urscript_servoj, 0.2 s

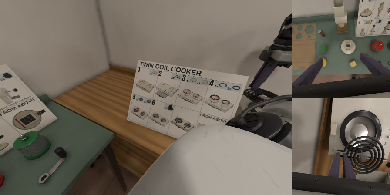R joints 33 139 -76 71 -42 79 93, 37 -740 159, 0 -1 -100, -34 94 -1, 10. L joints -5 119 40 101 109 -100 46, 407 423 315, 34 17 -93, 35 -94 -4, 128. Torso joints 324. Base. Head -48 37. Camera 128 -65 427, 53 -59 -61, -74 -67 0
servoj([0.5816, 2.4296, -1.3324, 1.2456, -0.7381, 1.3831, 1.6272]) # right
rq_move(234) # right
servoj([-0.0952, 2.0685, 0.7044, 1.7678, 1.9034, -1.7494, 0.7990]) # left
rq_move(0) # left
set_torso([0.324])
set_base([0.000, 0.000, 0.0000])
set_head([-0.8382, 0.6516])

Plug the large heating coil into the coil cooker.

servoj([0.6675, 2.4449, -1.4516, 1.2259, -0.7607, 1.3707, 1.5269]) # right
rq_move(219) # right
servoj([-0.0948, 2.0683, 0.7042, 1.7688, 1.9025, -1.7494, 0.7995]) # left
